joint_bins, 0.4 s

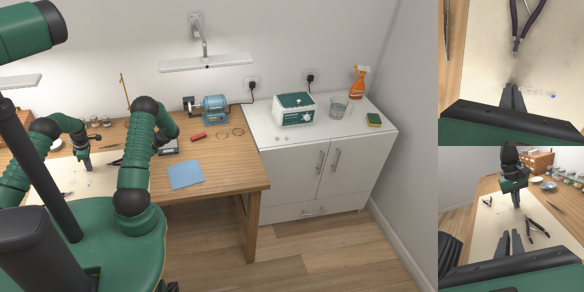R joints 13 55 -5 94 65 69 31, 526 -119 98, 8 82 -57, 100 -9 0, 8. L joints -25 64 -22 71 21 49 93, 592 103 13, 0 7 -100, -100 -5 0, 4. Torso joints 628. Base. Camera -584 -385 1103, 74 -11 -66, -16 -99 -3

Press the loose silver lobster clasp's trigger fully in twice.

128 128 128 128 128 128 128 21 131 126 131 130 130 127 124 17 128 128 128 128
